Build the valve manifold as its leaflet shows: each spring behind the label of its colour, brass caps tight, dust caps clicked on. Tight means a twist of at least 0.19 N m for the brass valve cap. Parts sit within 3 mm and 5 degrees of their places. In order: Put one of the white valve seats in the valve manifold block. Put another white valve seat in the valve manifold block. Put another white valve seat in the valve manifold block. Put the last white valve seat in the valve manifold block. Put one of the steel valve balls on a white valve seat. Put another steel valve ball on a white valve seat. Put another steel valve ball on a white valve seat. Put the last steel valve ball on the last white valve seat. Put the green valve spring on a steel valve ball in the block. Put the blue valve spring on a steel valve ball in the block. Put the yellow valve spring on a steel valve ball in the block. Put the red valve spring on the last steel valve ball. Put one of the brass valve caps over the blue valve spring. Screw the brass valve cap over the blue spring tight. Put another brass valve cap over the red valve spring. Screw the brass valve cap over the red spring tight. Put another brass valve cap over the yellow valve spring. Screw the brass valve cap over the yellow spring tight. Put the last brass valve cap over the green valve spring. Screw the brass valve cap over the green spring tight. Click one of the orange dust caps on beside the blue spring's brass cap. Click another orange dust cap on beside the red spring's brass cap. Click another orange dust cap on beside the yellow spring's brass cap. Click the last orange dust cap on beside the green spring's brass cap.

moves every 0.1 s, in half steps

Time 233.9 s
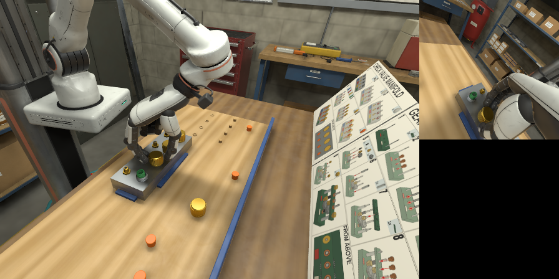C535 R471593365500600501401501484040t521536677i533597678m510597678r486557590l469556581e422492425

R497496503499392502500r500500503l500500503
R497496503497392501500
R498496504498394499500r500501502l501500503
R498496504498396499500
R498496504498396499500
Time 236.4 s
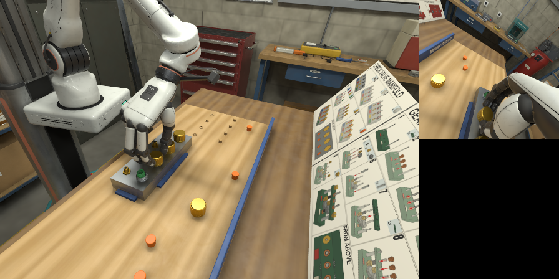C535 R470593365501600500433500426030t521541676i534592678m508592678r486558581l469558574e407478438

R500498500501608503500r500502498l500501498
R498498499500610500500
R498498499500610500500
R498498499503610499500
R499498497503608499500
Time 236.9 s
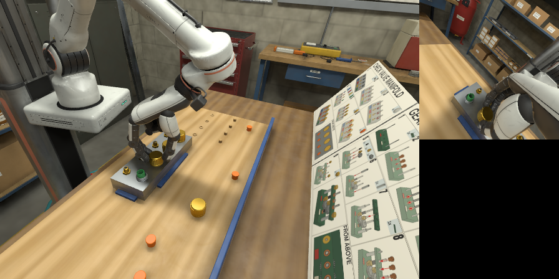C535 R471593365500600499402500520030t521541676i534592678m508592678r486560579l469559572e424494423

R498498499503610499500
R498498499501608498500
R498498499502604496500
R497498501502600496500
R497498501502578496500t501508498i499497499m500497499
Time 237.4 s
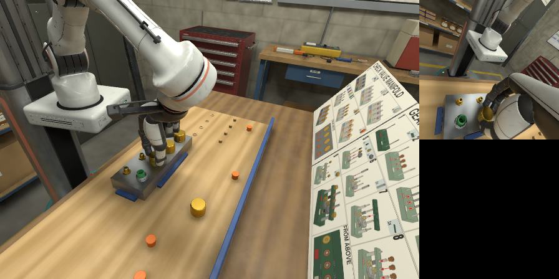C535 R471593365498600500460499592030t521541676i534592678m508592678r486560579l469559572e422501409

R497496501500542496500t500501500i500501500m500500501
R497496501500514496500t500499500m500501500
R499498502t500498500i500501500m500501500
Rt500498500i500502500m500502499
Rt500498500i500503500m500503500
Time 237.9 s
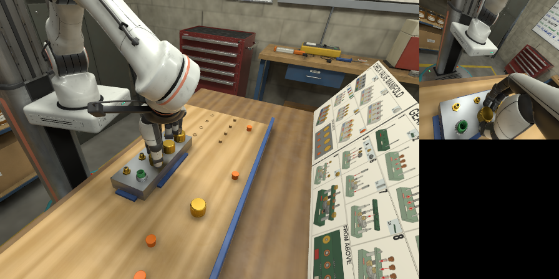C535 R471592365499600500471500596035t520538677i534595678m508594678r486560579l469559572e419500407

R497498501501476498500i500503500
R499498502501436498500t501498500i500501500m500502500r500499502l500499502
R500498504500408500500r500496505l501496504
R500498504499396502500m501501500r500498509l500499506
R500498504498392504500r500499506l501499504
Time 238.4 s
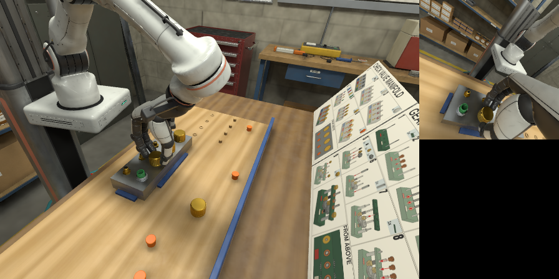C535 R471593365501600500422501563039t521536677i534597678m508597678r486557585l469556576e424500413

R500498504500390504500r500500504l501499508
R498498504498392504500r500500503
R497498503499390502500r500500503
R498496504499390502500r500500503
R498494504499390502500r500500503
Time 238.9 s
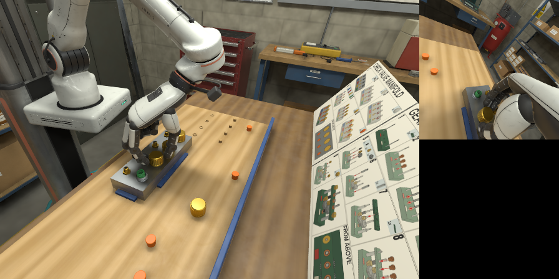C535 R470593365500600501410501457039t521536677i534597678m509597678r486557591l470555584e419487429

R499496502497392501500r500500503
R497496503498392499500l500500501
R497496503498396499500
R497496503498400499500
R498498504499402497500l501500500
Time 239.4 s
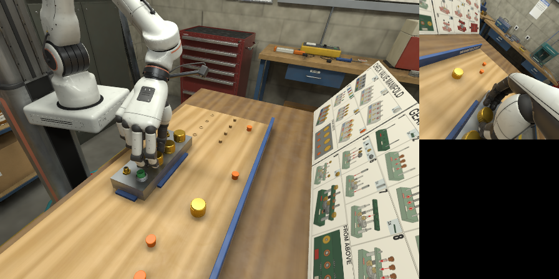C535 R470593365499600501476500403039t521536677i534597678m509597678r486557594l469555585e398474442

R497496503499414497500
R497496503499426497500
R497498501501434498500t500502500i500499500m500498500
R498498499501454498500t500505500i500496500m500495500
R498496499499480497500m500495500
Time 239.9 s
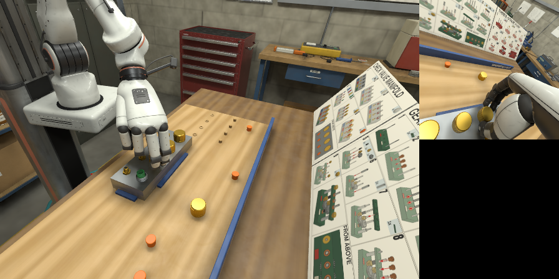C535 R470593365498600500541501409036t521538677i534595678m509595678r486557594l470555585e386471447

R498496499499494497500t500505500i500496500m500495500
Rt500501499i499500500m500499499
Rt501507498i499498499m500496498r500500498l500500498
R499498502t501513497i499495499m500494498r500500496l500500496
R499498502501502498500t501516496i500493498m499493497r500500496l501500496
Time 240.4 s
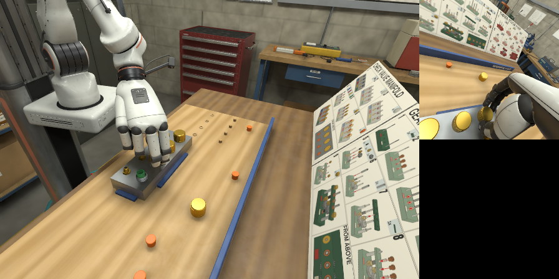C535 R470593365499600500543500410031t521540676i533593678m509593678r486557592l470556583e385471447

R499498502501522498500m499493498r500500496l501501496
R499498502500548500500m500492497r500500496l501501496
R502498501499562502500m500493498r500500496
R502498501499570502500i498493499r500501496l500501497
R501498498499584502500r500501496l500501497
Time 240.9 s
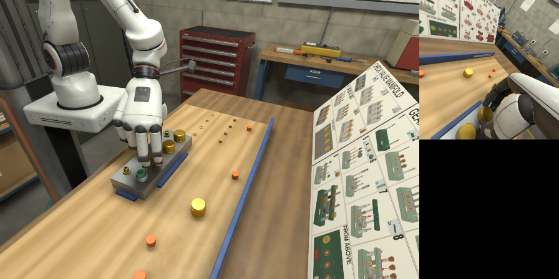C535 R470593365500600500494500400030t521541676i534593678m509592678r486557585l470557577e391472445

R501498498499596502500
R501498498499602502500r499501497l500501497
R501498498499602502500
R500498500501604503500r499502498l500501498
R500498500502608501500
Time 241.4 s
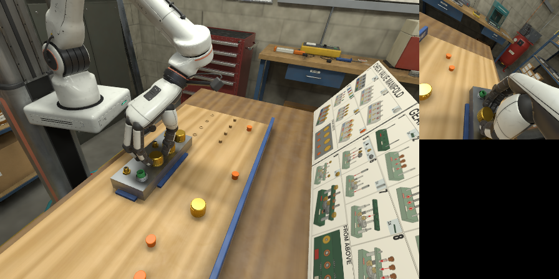C535 R470593366500600499414500448030t520541676i533592678m509592678r486559581l469559573e413482435

R499498497502610501500
R498498499502608501500i499494498r500502498l500501499
R498500499502610501500
R498498499501610498500
R498498499501608498500
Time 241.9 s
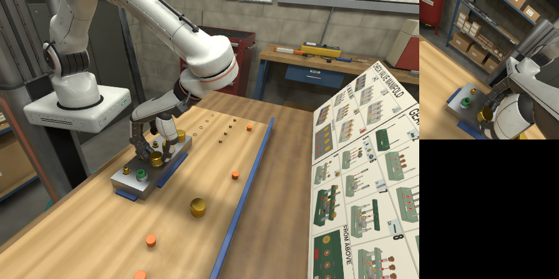C535 R471593365499600499411500546030t520541676i533592678m509592678r486561579l469560572e425498418

R498498499501608498500
R498498499502606496500
R498498499500598496500t502512497i499495498m500495498
R497498501502564496500t501504499i500498499m500498499
R497496501502528496500t500499500i500501500m500501500
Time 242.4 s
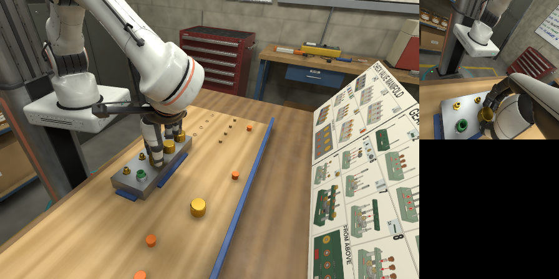C535 R471593365498600500468500595030t520541676i534593677m509592678r486561579l469560572e420501407

Rt500499500
R499498502499502497500t500498500i500502500m500502500
Rt500498500i500502500m500502500
R497498501501494498500t500497500i500503500m500503500
R497498501501460498500m500502500
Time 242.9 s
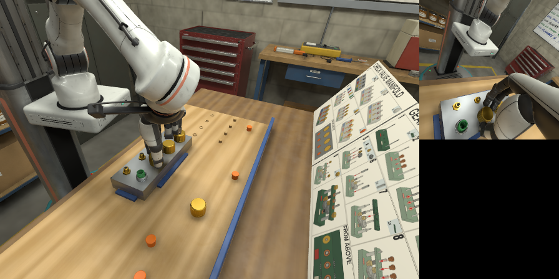C535 R471593365500600500467500594038t520537676i534596678m509596678r486561579l469560572e419500407

R499498502500422500500t501499500i500501500r500498505l501498505
R502498505499402502500r500498506l500499504
R500500504499396502500r500499504l501496505
R498498504498390504500r500498508l501498506
R498498504498388504500l500500505
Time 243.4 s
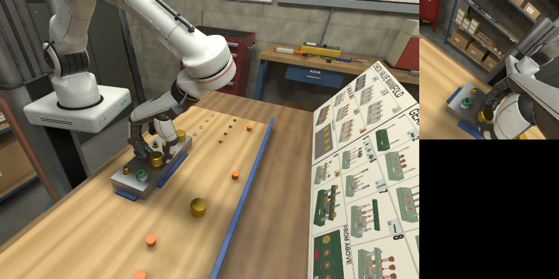C535 R471593365501600500408501538039t521537676i534597678m509597678r486558586l469556578e425498417

R500496504498390504500r500499506l500500504
R498496504498390504500r500500503l501500502
R497496503499390502500t501499500r500500502l501500502
R497496503499390502500r500500502l501500502
R498496504498394499500l500499502
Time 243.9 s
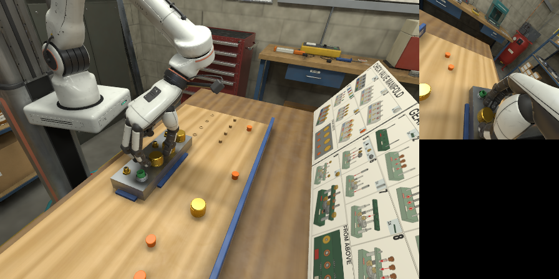C535 R470593365500600501419500441040t521536676i534597678m509597678r486557593l470557583e414483434

R498496504498396499500
R497496503498396499500
R497498503498400499500
R497498503499408497500l501500500
R497496501499418497500
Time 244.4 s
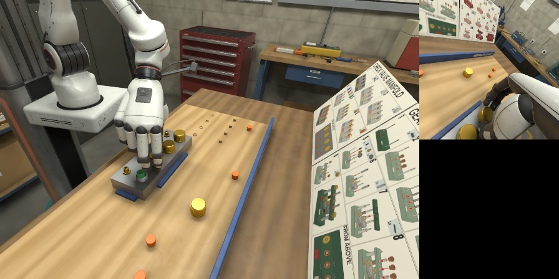C535 R470593365499600501500501400040t521536676i534597678m509597678r486557594l469555585e393473444

R497496501501428498500
R497498501501440498500t500503500i500497500m500496500
R498496499500466496500t500504500i500496500m500495500
R498496499500486496500i500496500
Rt500503500i500496500m501500500
